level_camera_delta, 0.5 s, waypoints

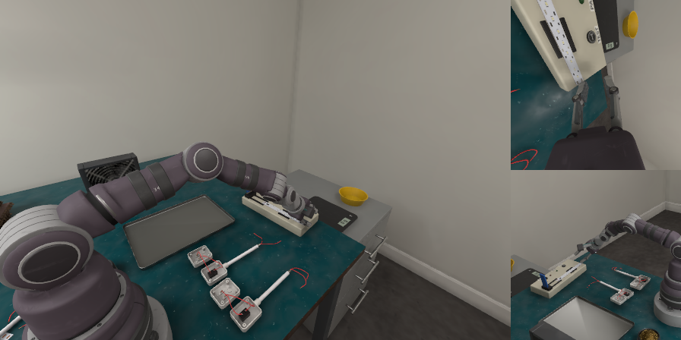R 151 361 462, 50 70 52, 48 -72 50, 28. Camera 419, 0 43 90, 100 0 0

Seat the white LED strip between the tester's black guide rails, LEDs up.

R493501506500500500501
